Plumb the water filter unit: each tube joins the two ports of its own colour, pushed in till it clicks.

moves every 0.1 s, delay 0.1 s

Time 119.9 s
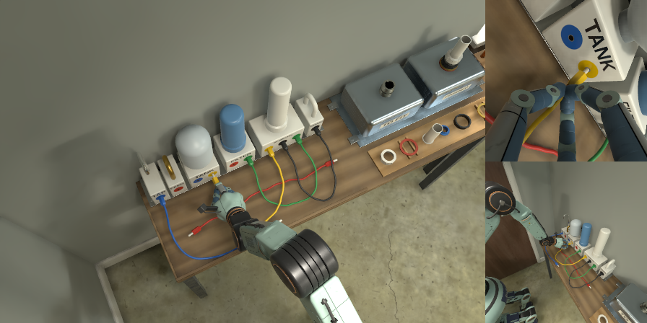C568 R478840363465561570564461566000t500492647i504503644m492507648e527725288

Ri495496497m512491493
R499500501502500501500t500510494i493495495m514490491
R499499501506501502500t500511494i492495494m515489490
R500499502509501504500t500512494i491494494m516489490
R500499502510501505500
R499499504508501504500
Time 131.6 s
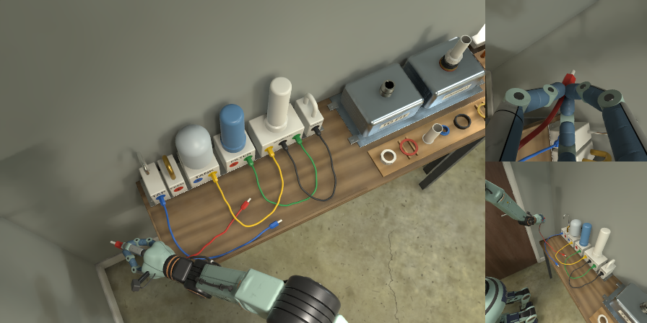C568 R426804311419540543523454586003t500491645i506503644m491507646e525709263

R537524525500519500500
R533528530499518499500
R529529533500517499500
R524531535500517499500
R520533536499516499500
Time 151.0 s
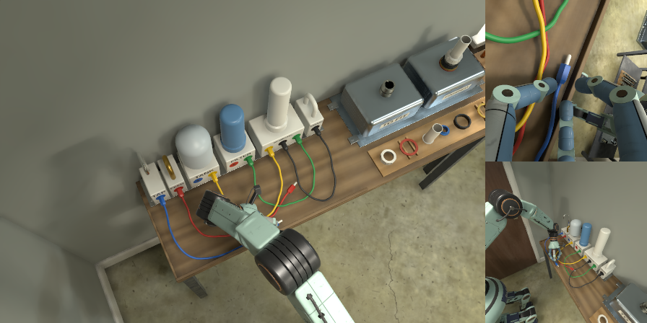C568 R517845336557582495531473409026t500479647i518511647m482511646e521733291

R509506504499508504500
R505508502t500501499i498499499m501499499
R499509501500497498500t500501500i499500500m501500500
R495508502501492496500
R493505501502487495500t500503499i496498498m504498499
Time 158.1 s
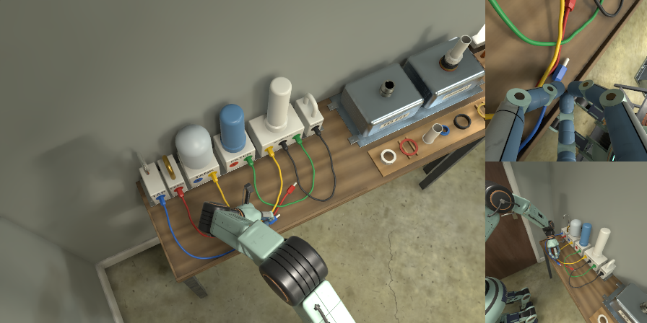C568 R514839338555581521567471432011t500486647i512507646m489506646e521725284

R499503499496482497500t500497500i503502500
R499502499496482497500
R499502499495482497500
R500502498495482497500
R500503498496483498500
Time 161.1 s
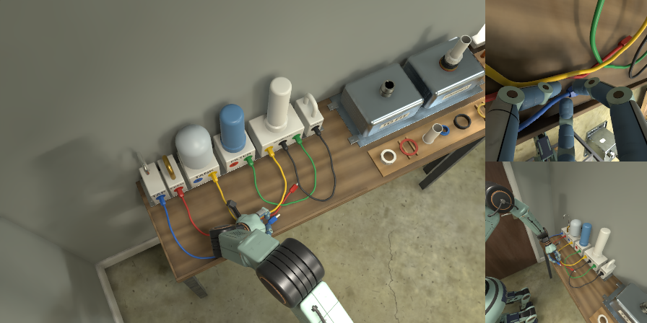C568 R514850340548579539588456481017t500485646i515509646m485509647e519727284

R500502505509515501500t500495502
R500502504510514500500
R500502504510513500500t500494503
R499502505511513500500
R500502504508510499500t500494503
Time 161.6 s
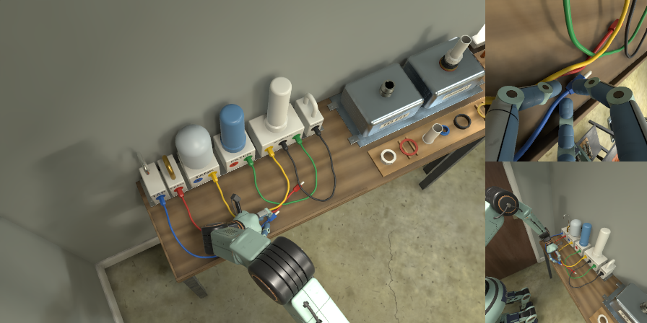C568 R514850342557572539579463452017t500484646i515509646m485509646e515732286

R500502502
R500502501501501500500t500494502
Rt500493503
Rt500495502
R501503502500500500500t500502501i496498500m504497500
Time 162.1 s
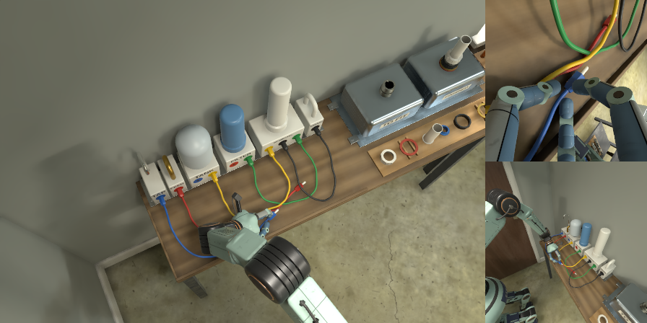C568 R514850341559571539578463449017t500484646i515509646m486509646e514733286

R503505502501502499500t500504500
R504507502502503499500t500503501i496498500
R504508502501504500500t500503501i496497500m503498500
R504507501500503500500t500502502i500499500m503498501
Rt500502502i499500500
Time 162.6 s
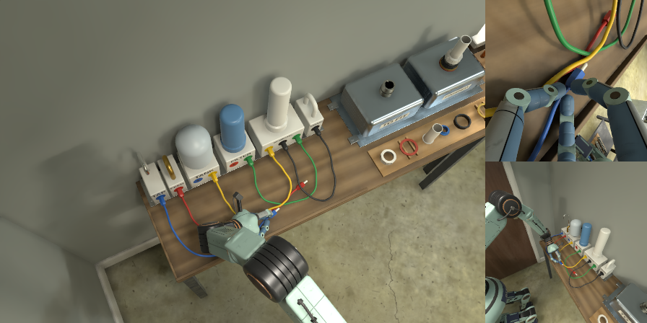C568 R514851342561570538575465444007t500492646i514507648m492507646e514735287

Rt500503501m502497501
Ri498500499m498499500
R504502501t500502498i492495496m505494496
R504496501t500504497i489494495m507493495
R502488501
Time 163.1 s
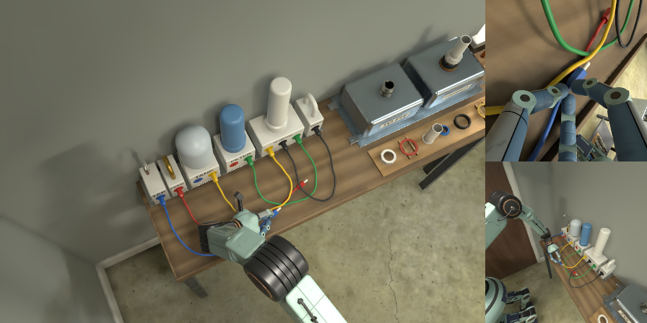C568 R515849342561570537575464444001t500494646i508505645m493507646e514734287

R501481499m508492495
R501478497m508493496
R501476497t500504498i497498498m506494496
R501482498
R501492499
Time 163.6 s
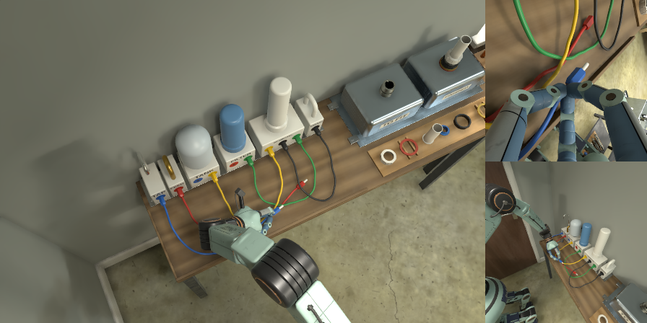C568 R516839341561570537575464444000t500493646i507504645m493506647e518727283

Rm506494496
hold
hold
R499500500500499500500
R493498498500492500500
R488496496500485500500
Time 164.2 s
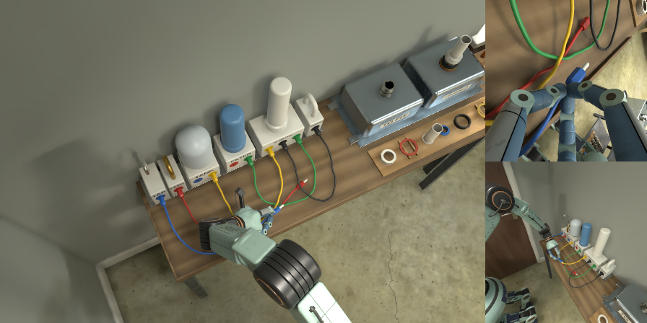C568 R515838341559570540578464448000t500493646i507504645m493506647e518725282

R486494495500483500500
R486494495500482500500
R485495496500482500500
R484496496500482501500
R483496498500482501500
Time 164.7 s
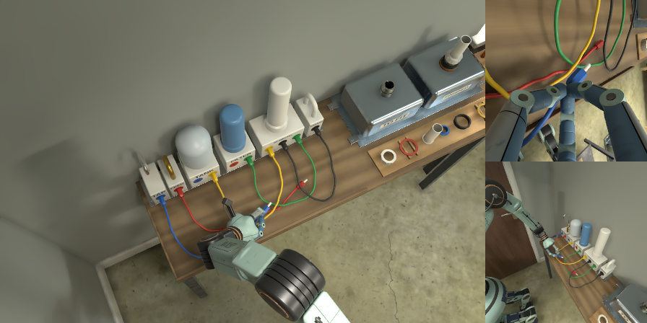C568 R506836339542570558591464477000t500493646i507504645m493506647e520719275

R483496499500482500500
R483497500500482500500
R482498501500482501500
R482499502500483501500
R482500502500482500500
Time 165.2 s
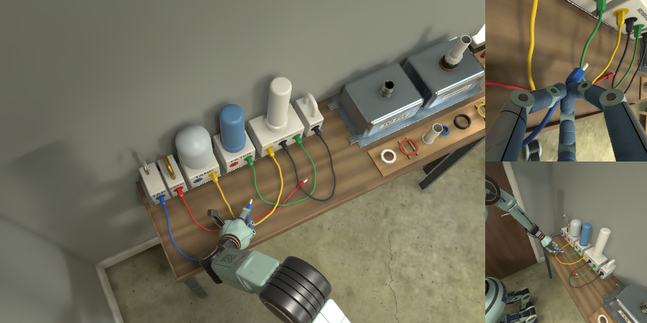C568 R496834339522570568593465506000t500493646i507504645m493506647e522716272

R481500504500482500500
R480500505499482500500
R479501505499482500500
R478501505500482501500
R479502505500482501500
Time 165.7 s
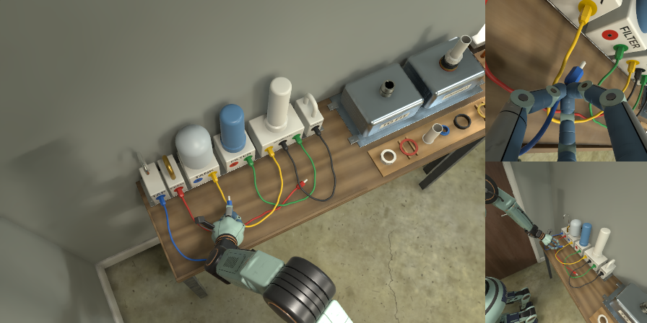C568 R483834342496570571585465540001t500493646i507504645m493506647e523716273

R480503506500482500500t500506498i496498498m508494496
R481505508500483500500t500505498i497499499m506494497
R481509510500484501500m506494496
R482516514500485501500t500506497i495497498m508493495
R485520515499486500500t500507496i494496497m510492494
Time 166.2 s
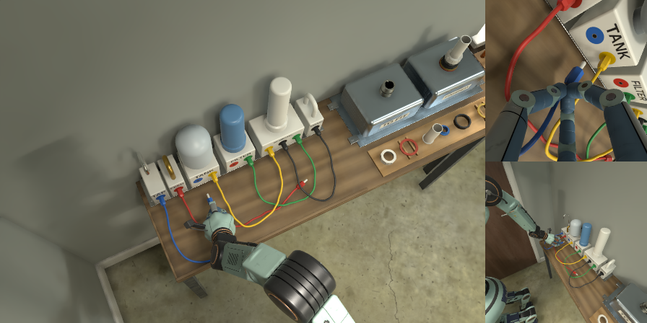C568 R473838346476570567570465562001t500493647i507504645m493506647e522720279

R491513510499491500500t500508496i493496496m511492493
R497504503t500510495i491495495m512491492
Rt500508496i493496496m511492493
Rt500505497i497498498m506494496
hold
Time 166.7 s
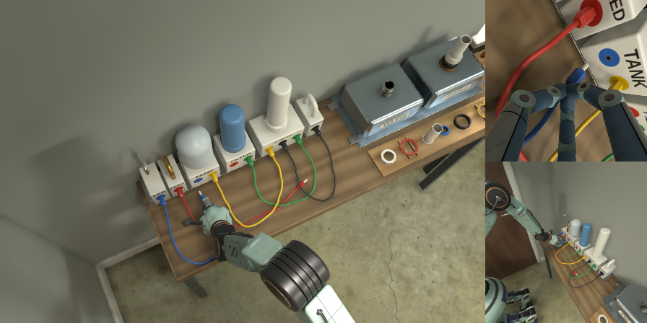C568 R470843350469571563563465570000t500494646i506504645m493506647e522723282

R500501500501500500500
R501508500502500501500
R501516500503500502500
R500517500
R500514500t500506498
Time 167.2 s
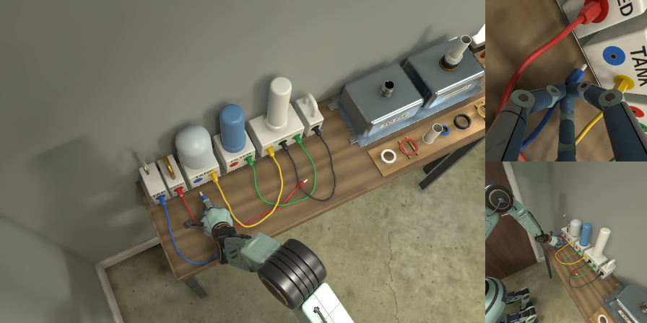C568 R470847350468569565563464569000t500493646i507504645m493506647e519727284

R500507501t500503498i499500499m504496497
R500503502t500497500i503502501m499499499
R499501502t500493500i505503502m495501500
R499501502t500493500m495501499
R499501502t500494500m495501500
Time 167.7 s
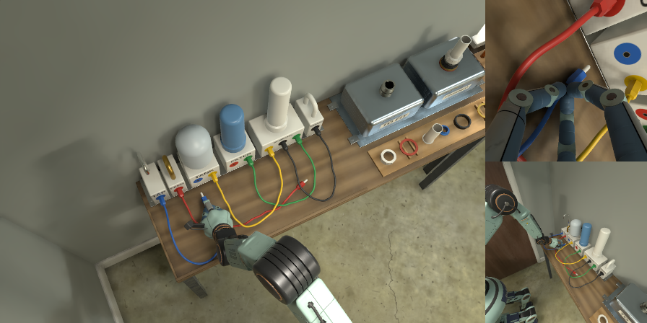C568 R469850351468568566563464569008t500488646i511506646m490506646e518729285

R499501502t500503500i496498500m503497500
R499503501t500503501m503498500
R499505500m504498500
R500507500t500504501i495497500m505497500
R500509501t500505500i494496499
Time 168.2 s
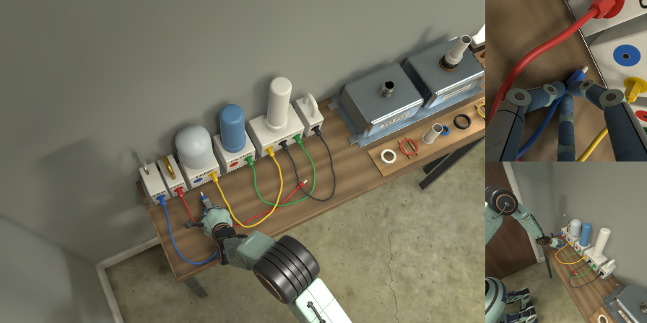C568 R469850351467568566563464568006t500491647i510506648m490507647e518729286

Rt500505500m501498499
Rt500502499i492495498
Rt500501499i492494498
R500508502
R500500502i491494498
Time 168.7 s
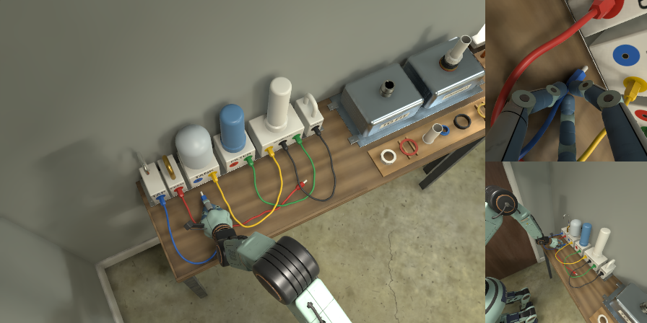C568 R469850351467567567564463568006t500491648i509506649m490508648e518729285

R500489502t500504498i492495496m504496498
R500474501t500509496i488493492m510493495
R500466500m510493494
R500476500t500509496i492495494
R500492500t500507497i494495496m508494496
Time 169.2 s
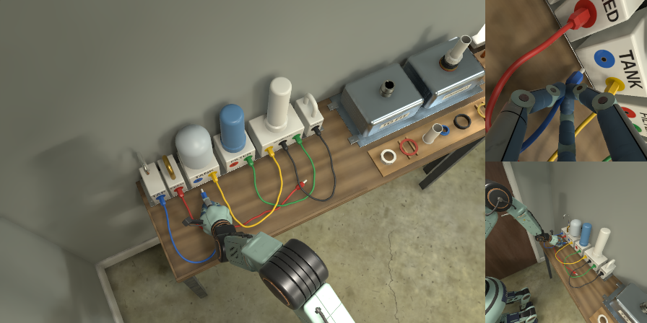C568 R469839351468568566563464569000t500493647i504503647m491507647e523721281

hold
hold
hold
Rm508494495
hold
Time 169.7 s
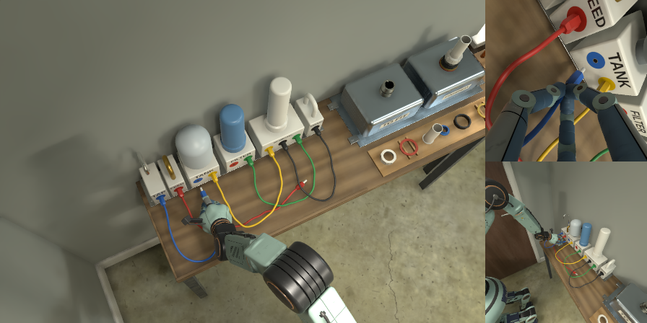C568 R469838351468568566563464569000t500492647i504503647m491507648e523721281

hold
R499501504507501503500
R498501507513501506500
R498501505510500505500t500508496i493495495
Rt500507496
